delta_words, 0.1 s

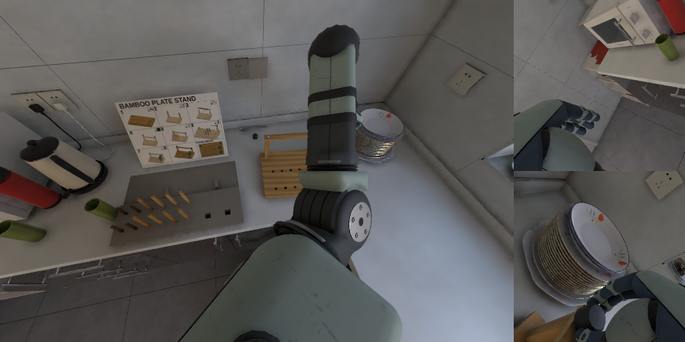R 386 516 557, 0 100 0, 99 0 13, 22, tips 13 22 104, 20 56 105, 6 56 105, -9 35 48. L -571 345 -170, -1 100 0, 99 1 -12, 81, tips 13 10 103, 18 -89 104, 3 -89 105, -11 -90 102. Base. Head -48 56. Camera 1500, 0 83 55, 100 0 0

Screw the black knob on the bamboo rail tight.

R right 1 away 1 cw 26 close 15t503513497i499492498m499495498r500500499 L right 0 B500500500 E501500
